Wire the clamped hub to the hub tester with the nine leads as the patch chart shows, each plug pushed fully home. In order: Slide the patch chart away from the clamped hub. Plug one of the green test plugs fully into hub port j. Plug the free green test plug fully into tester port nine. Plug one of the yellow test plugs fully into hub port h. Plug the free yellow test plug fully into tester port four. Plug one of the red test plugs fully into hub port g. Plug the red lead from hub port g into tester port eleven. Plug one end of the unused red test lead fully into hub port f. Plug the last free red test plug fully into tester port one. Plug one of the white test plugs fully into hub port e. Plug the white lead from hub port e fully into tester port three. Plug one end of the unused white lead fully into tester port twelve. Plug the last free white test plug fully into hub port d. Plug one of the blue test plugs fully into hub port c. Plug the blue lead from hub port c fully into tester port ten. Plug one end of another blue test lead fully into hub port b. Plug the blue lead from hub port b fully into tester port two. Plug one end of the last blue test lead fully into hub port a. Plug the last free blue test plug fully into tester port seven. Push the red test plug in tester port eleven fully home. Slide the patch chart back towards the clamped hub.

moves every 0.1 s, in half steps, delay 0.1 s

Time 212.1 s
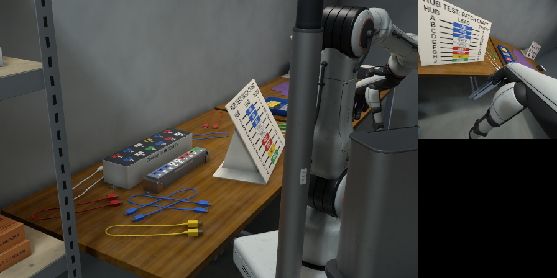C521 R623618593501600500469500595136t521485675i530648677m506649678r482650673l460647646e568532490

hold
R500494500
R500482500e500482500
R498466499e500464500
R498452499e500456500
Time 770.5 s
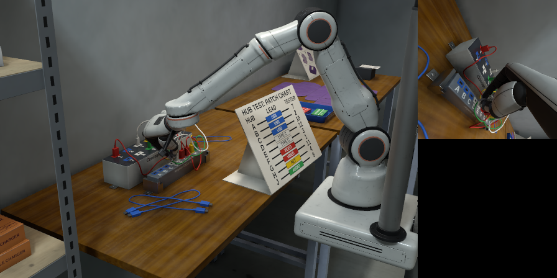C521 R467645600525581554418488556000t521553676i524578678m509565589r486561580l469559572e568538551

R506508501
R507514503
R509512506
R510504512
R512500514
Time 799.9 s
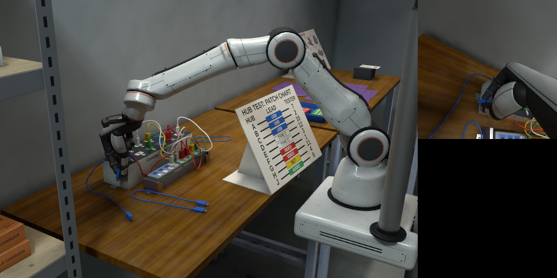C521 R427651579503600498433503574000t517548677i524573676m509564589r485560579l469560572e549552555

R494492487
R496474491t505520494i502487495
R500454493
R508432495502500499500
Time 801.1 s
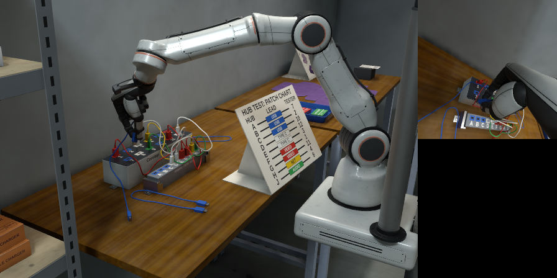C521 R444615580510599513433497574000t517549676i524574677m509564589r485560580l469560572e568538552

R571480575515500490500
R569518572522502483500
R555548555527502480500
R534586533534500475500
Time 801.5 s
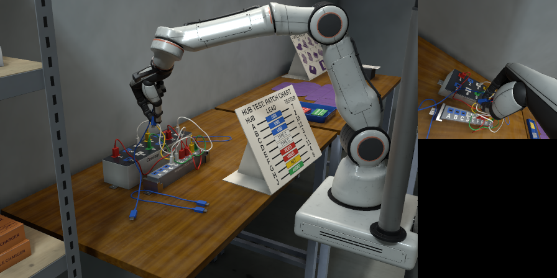C521 R458613595517596524433494574000t517549676i524574677m509564589r485560580l469560572e575535553

R516614513537500473500
R507618503532500476500
R506604501525500484500
R504574502
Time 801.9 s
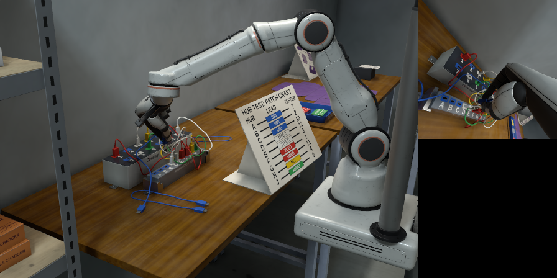C521 R462635599533583545431489572000t517549676i524574677m509564589r485560580l469560572e561542551

R503546501503500498500
R504518499
hold
hold
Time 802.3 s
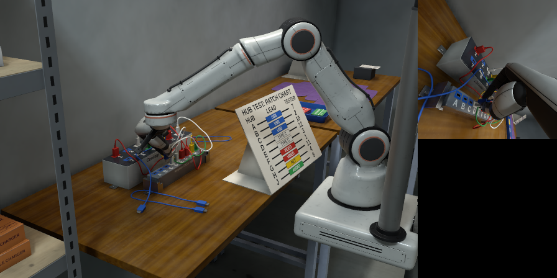C521 R463644599535581548431488572000t517549676i524574677m509564589r485560580l469560572e558544550

hold
R504498502494494509500
R508500502489490519500
R513498501484488527500
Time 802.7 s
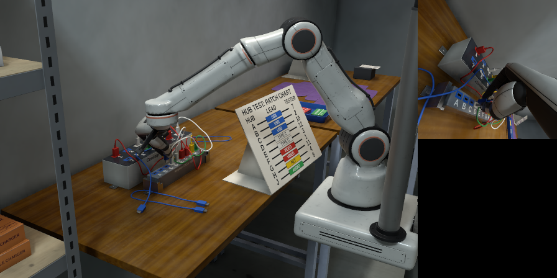C521 R462644599530583546430487570000t517549676i524574677m509564589r485560580l469560572e562541551

R513502501483486528500
R510506501486490519500
R504510499492496510500
R502510499
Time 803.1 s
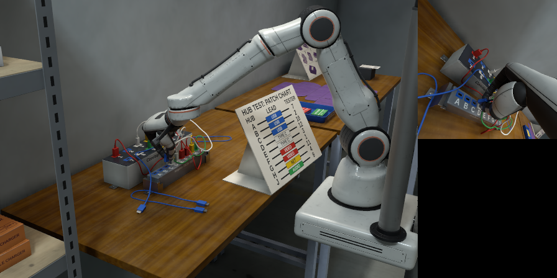C521 R463646598513591539427482566000t517549676i524574677m509564589r485560580l469560572e570537553

R503510501
R505506504
R505502508
R507502507502500499500
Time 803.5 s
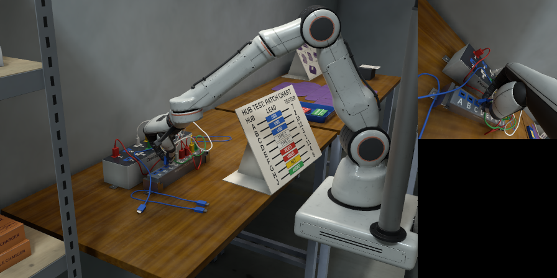C521 R463648599512592538427482566000t517549676i524574677m509564589r485560580l469560572e570537553

R506504506505500497500
R502506499514500493500
R496506491523500487500
R493506486522500486500
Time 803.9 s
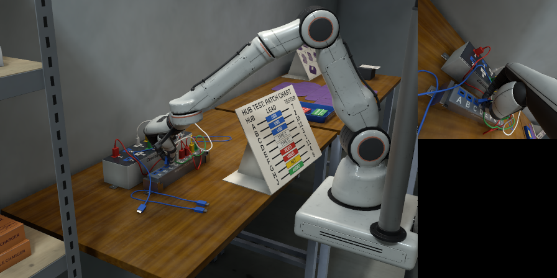C521 R464649599515588545426480565000t517550676i524574677m509564589r485560580l469560572e566539552

R492506488517500489500
R497506492510500493500
Rt508517495i503485494
hold
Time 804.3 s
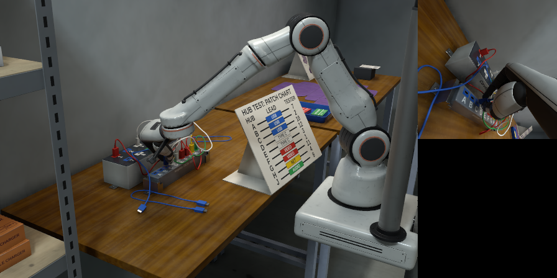C521 R463649597521582554425479563000t515551676i523575678m509564589r485560580l469560572e562541550

hold
hold
hold
hold
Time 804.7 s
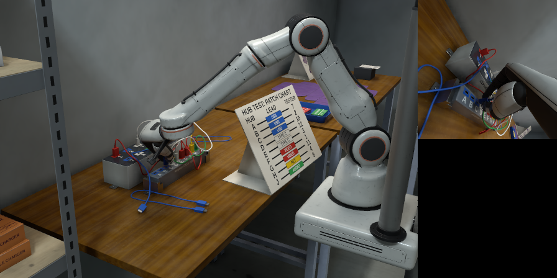C521 R463649597521582554425479563000t516551676i524575678m509564589r485560580l469560572e562542550

hold
hold
R502502499490500507500
R504500499479502511500
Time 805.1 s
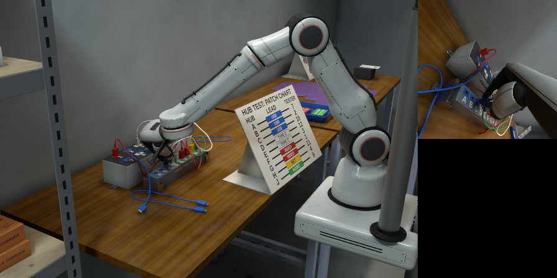C521 R463649597521582553425479563000t516551676i524576678m509564589r485560580l469560572e563541550

R507500503471504514500t509515496i502483493
R506496506469504518500
R505496508470504517500t506517495i502485494
R504496507475502514500
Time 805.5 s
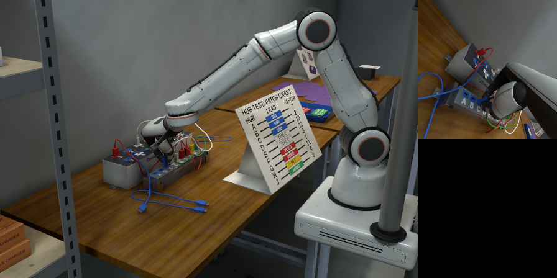C521 R463649597512593534429484568000t517551676i523575678m509564589r485560580l469560572e570537554

R502498503485502510500
R503498501
hold
hold
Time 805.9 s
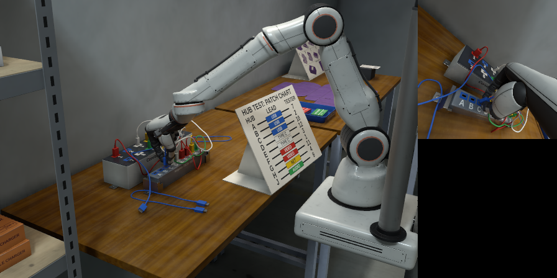C521 R463649597508596526431487571000t516551676i523576678m509564589r485560580l469560572e573536555

R502502499t507521493i504480492m500500501l500500501
R503506498t508533487i506469485r500501501
R502508496501498502500t509538484i507465482r500501500
R502510496i506464481
